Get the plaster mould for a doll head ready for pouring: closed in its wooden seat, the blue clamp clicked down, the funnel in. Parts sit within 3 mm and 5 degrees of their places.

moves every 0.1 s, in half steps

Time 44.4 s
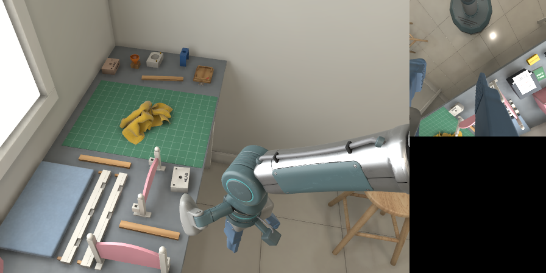C548 R522680333500600500412500453090e585558291

R503498499
B501499500
B505498501
B510496501
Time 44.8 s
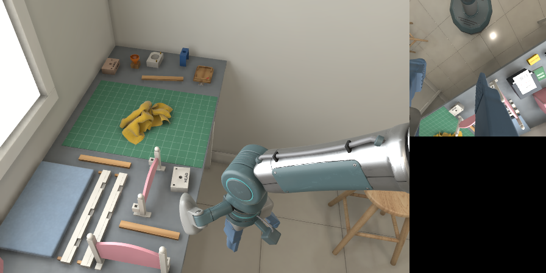C548 R522680334500600500412500452090e585558292

B516494502
B521492503
B526490503
B530488503
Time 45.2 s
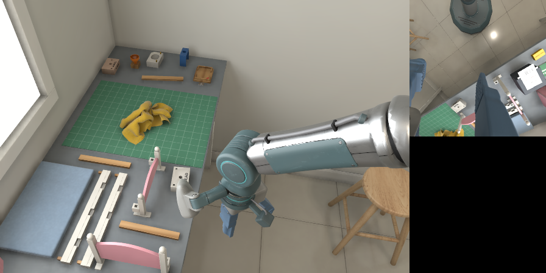C548 R520680344500600500412500452090e583558301

B535486504
B540484505
B544482506
B548481506
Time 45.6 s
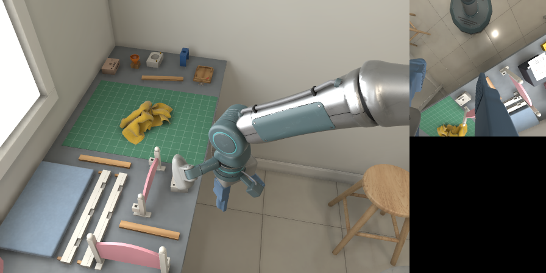C548 R517680358500600500413500451090e581558318

B552480506
B555479507
B558477507
B561476507
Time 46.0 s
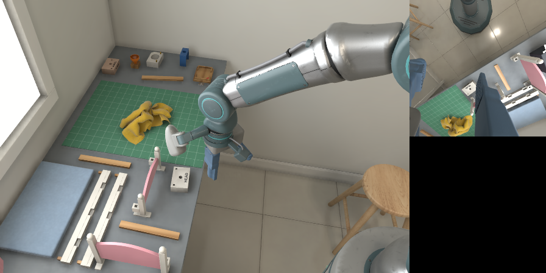C548 R512680381500600500414500449090e576558341

B564475508
B566474508
B568473508
B569473508
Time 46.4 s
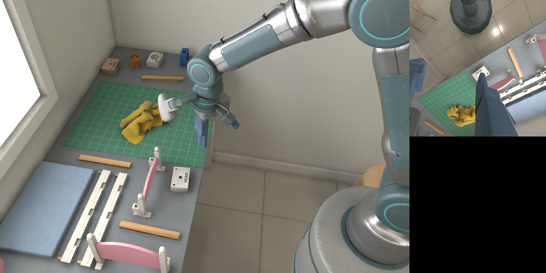C548 R504680411500600500415500447090e571558370

B570473509
B570473509
B570472509
B570472508
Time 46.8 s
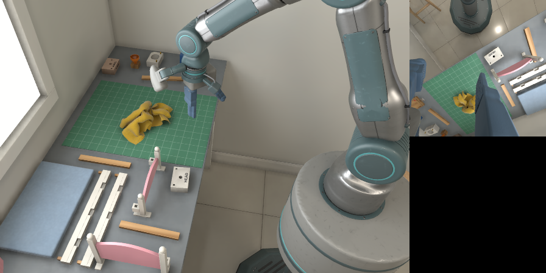C548 R496680440500600500417500444090e564558400

B570473508
B569474508
B567474509
B566474508
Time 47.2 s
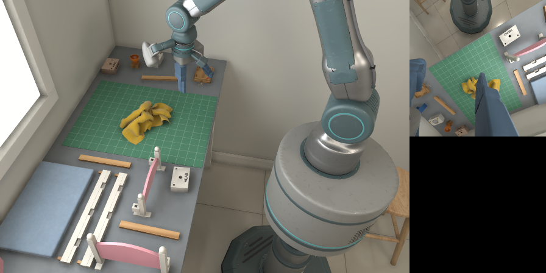C548 R488680468500600500418500442090e556558430

B564475508
B561476507
B558477507
B555478507
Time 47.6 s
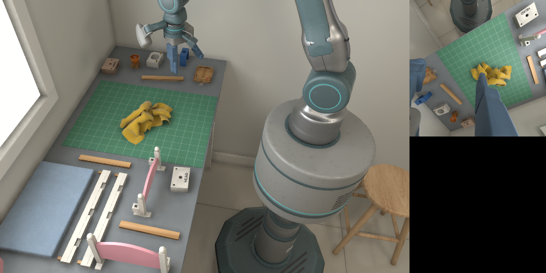C548 R480680492500600500420500441090e549558457

B551480507
B547481506
B544483505
B540484505
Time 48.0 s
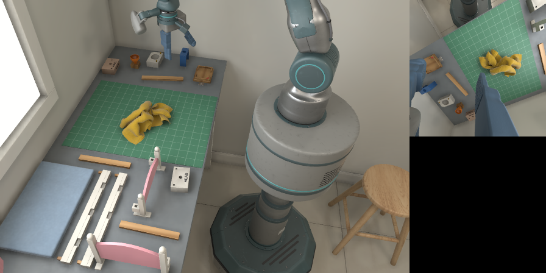C548 R473680511500600500421500439090e543558477

B535486504
B530488504
B525490503
B520492502
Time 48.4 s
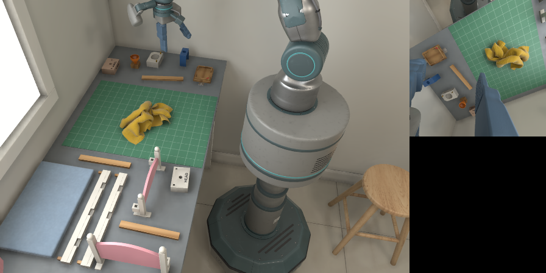C548 R469680522500600500421500438090e539558490

B515494502
B510496502
B505498501
hold
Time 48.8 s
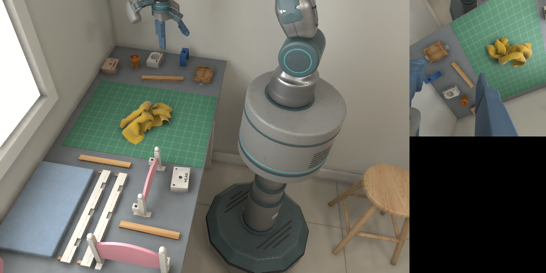C548 R468680526500600500421500438090e537558495

hold
hold
hold
R501498511500488500500
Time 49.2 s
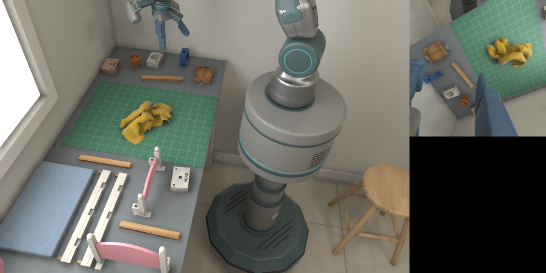C548 R468680526500600500422500437090e537558495

R499502524500474500500
R495512546500450500500
R492524567500428500500
R489538583498412501500
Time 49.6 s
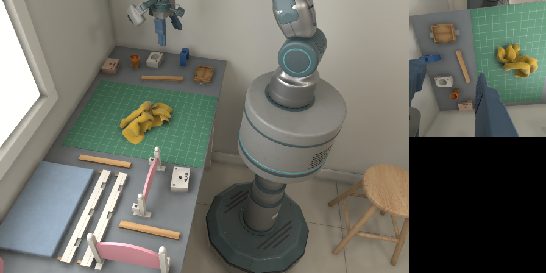C548 R466684537500600500455500411090e533561500

R486552588498404501482
R488562591501400502500
R487566591502400502500
R486566592502400502500
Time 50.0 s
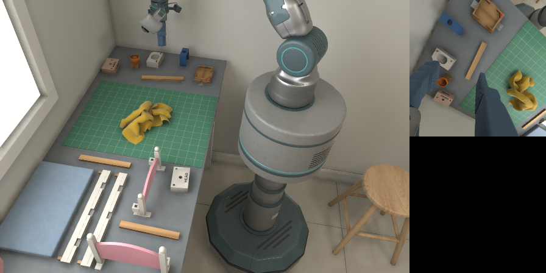C548 R462698557500600499526499403072e524572514

R487566593502400502500
R488566593502400501500
R487568590502400501500
R487568582502408501500
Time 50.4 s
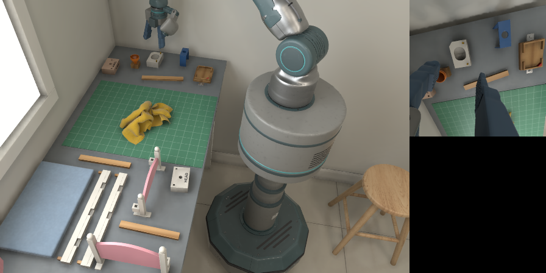C548 R459711574500600499579499439072e517587528

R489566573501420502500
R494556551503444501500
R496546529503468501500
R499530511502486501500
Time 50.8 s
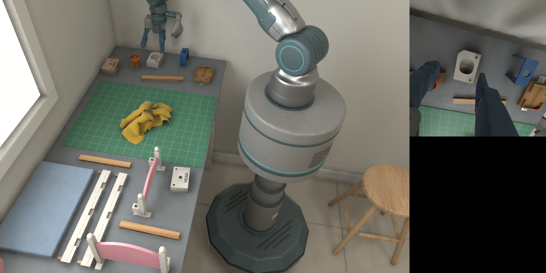C548 R457725586501600499598499479072e513601536

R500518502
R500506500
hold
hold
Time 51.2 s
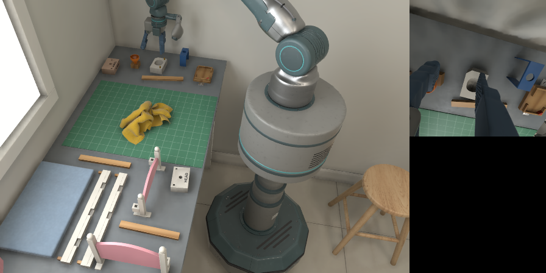C548 R457727586500600500598500480072e513603537

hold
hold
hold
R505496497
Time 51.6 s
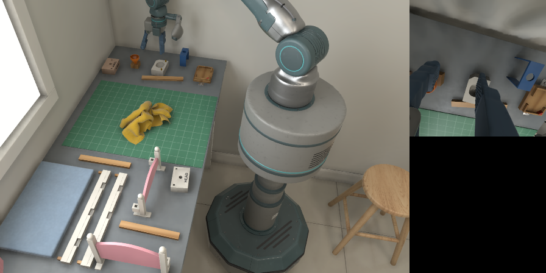C548 R457727586500600500598500480072e513603537

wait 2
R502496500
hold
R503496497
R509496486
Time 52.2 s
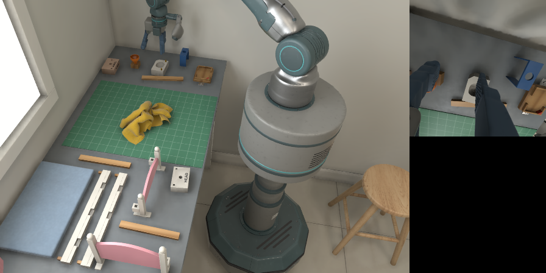C548 R457727586500600500598500480072e513602537

R516496472
R526496449
R533496434500502500500
R528496441
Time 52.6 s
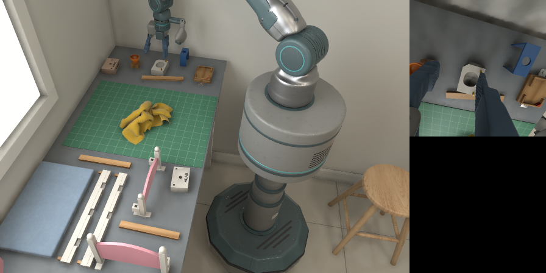C548 R462726577500600500598500479072e514595532

R520498461
R510500481
R505500495
hold
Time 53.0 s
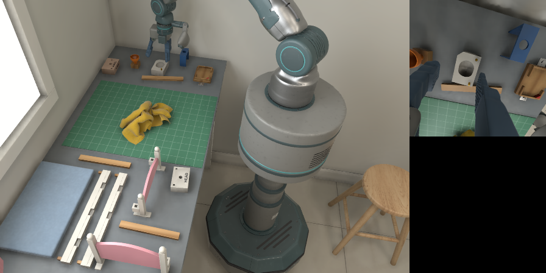C548 R465727571500600500598500479072e515592530

hold
hold
R502506498
R502514498500500502500
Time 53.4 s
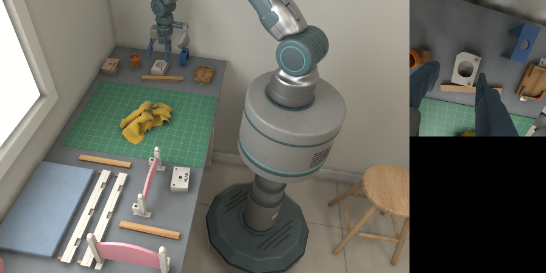C548 R465728571500600500598500479072e515593530

R502526500
R504534499
R504538499
R502534500
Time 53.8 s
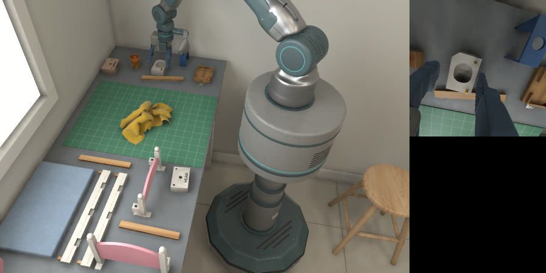C548 R465735571500600500598500479072e513597532

R502524500
R502514498500500500491
R498504500
R496500501
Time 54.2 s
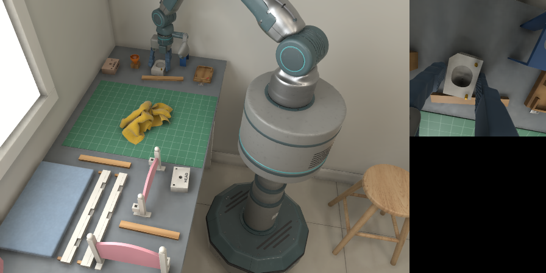C548 R464739572500600500598500479063e511600533

hold
hold
R502498500500500500485
hold
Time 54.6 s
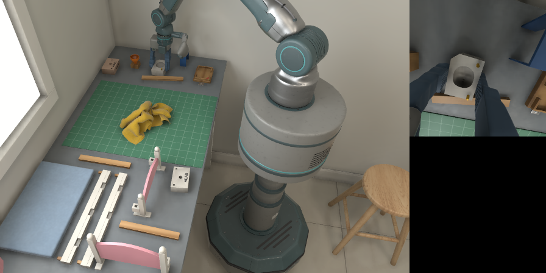C548 R464739572500600500598500479055e511601533

hold
hold
R502498498500500500491
hold
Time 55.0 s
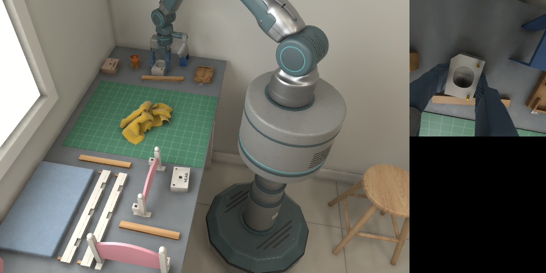C548 R464739571500600500598500479055e511601533

hold
hold
R504484499500502500500
R505468497500506500500
R509448486500520502500
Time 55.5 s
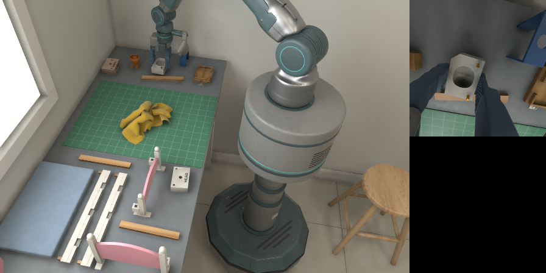C548 R464735571500600500597500475055e512599532

R514434472500538502500
R522444460500564500500
R529466453502582499500
R534486454502592499500
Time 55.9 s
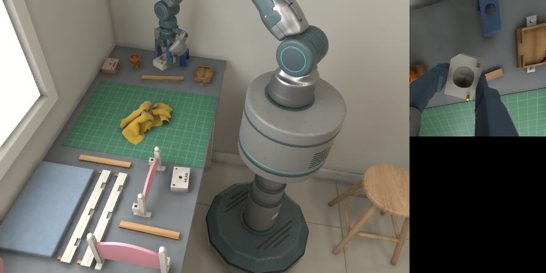C548 R469726562499600502573502432055e516587526

R538492458500598500500
R541496464500600500500
R541496471503600499500
R540496479503598499500
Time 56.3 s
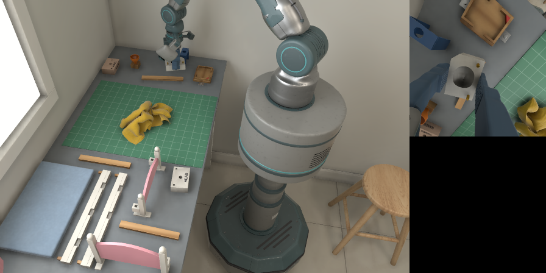C548 R477725555501600503508503400055e518582522

R541496487502598498500
R544498497500598498500
R545498505502600498500
R545498511501600497500
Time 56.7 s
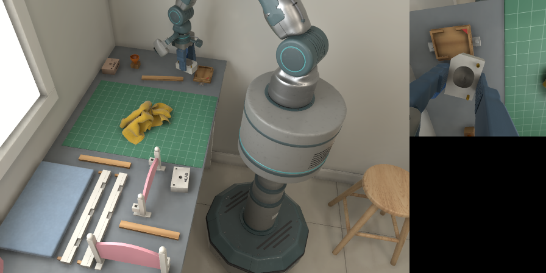C548 R486726555504600501439504421055e521580523

R546496519501598497500
R548496527500598497500
R548498533500598497500
R545498535499588497500
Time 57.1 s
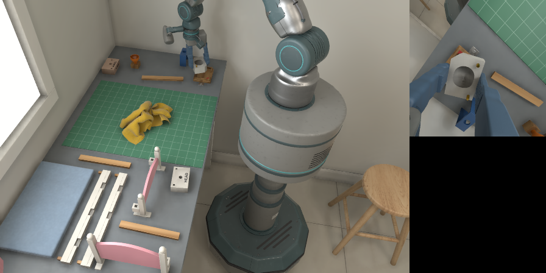C548 R496726561505600497402504481055e526580528

R537500535499576497500
R526512526500552498500
R516524514502530498500
R506526506502512498500
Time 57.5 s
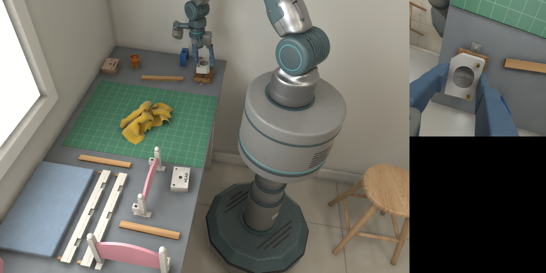C548 R500729566505600495401506516055e529582534

R502520500
R502510498500500500500
hold
hold
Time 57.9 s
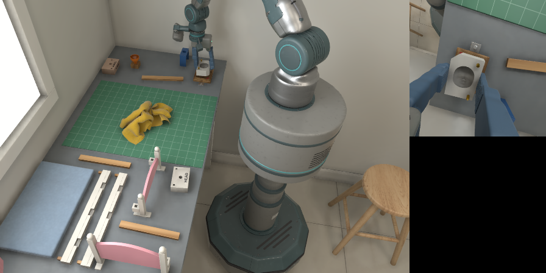C548 R501732566505600495401506516055e528584536

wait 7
R500500500
R500506500
R500508500502500500500
R500508500
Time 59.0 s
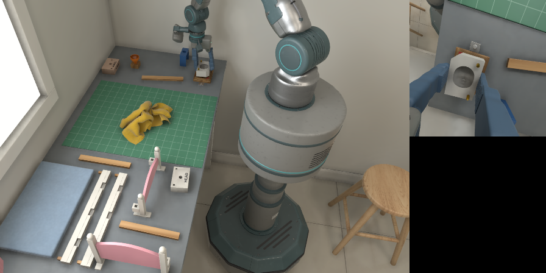C548 R500733567505600495401506516055e527585536

R498504500
R498500502
R498500502502500502500
R500502502507500505500
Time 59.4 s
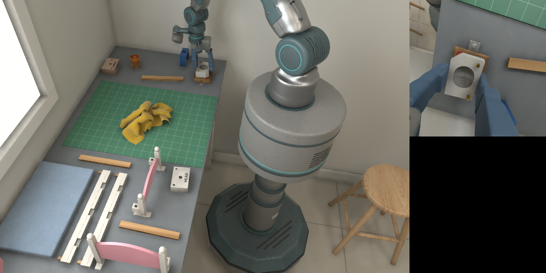C548 R500734567505600495401506516055e527586536

R500502500509500507500
R502504498507500507500
R502506498
R502506498500500502500
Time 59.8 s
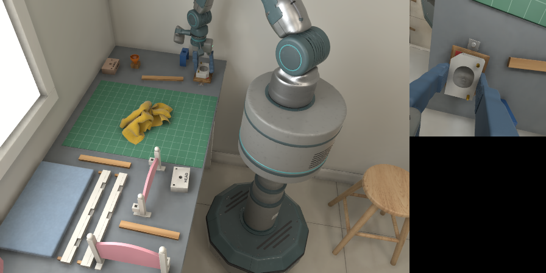C548 R500736567500600500401500516055e527586536

hold
hold
R502498500
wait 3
R502498498500500500514
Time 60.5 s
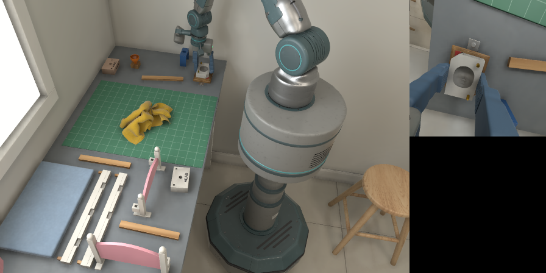C548 R500736567500600500401500516055e527586536

hold
hold
hold
hold
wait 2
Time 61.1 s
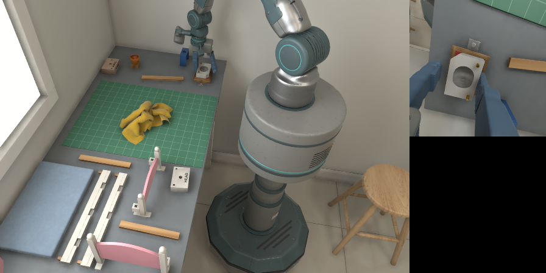C548 R500736567500600500401500516069e527586536

R498496500
R496494501
R496482501
R500466498500498500503
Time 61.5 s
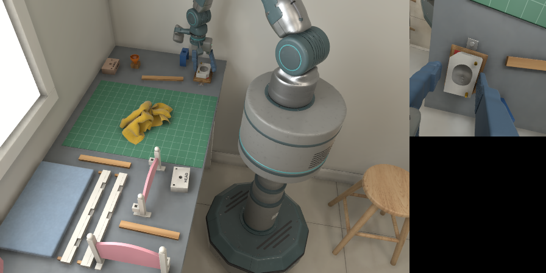C548 R499734567500600500401500516069e527585536

R500440488500494500500
R500416474500486500500
R500402445500468500500
R501404415500448500500
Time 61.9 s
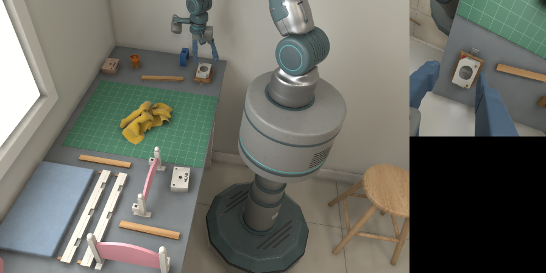C548 R499716559500600501400500499072e533573526

R499426388500432500500
R499452372498422500500
R497476365498418500500
R497492363498416499500
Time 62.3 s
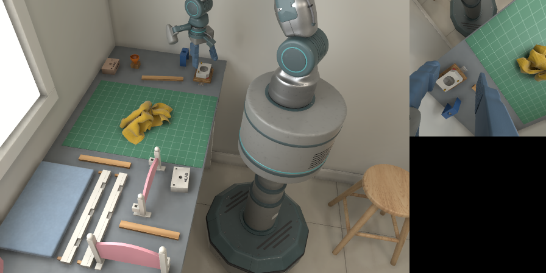C548 R499707536499600501412500452072e538561507

R499500362498416499500
R498500364498416499500
R499500363497418500500
R499500361497418499500
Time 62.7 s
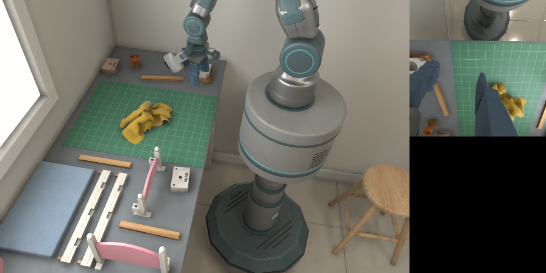C548 R498708503500600502463501407072e536557492

R499500364497416499500
R498498363496416499500
R500500363496416498500
R500500364496418500500
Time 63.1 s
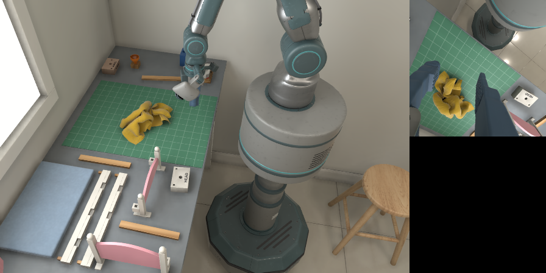C548 R497708474500600502525502403072e536556476

R499500364496418499500
R498500361496416499500
R499500361496416498500
R498500362497416500500
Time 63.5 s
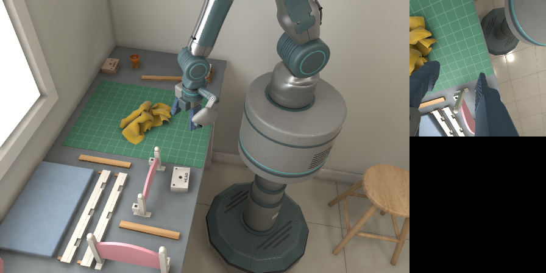C548 R496708449500600501571501429072e536558461

R498500364497418500500
R497502369497422500500
R499512388496434497500
R501526415497448499500
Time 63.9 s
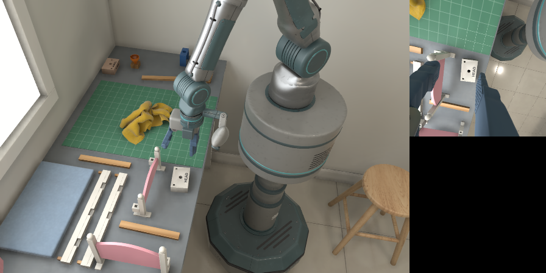C548 R496709420500600501598500482072e535561447

R501546451498468498500
R501564478498486500500
R499572494
R500568498498500500500
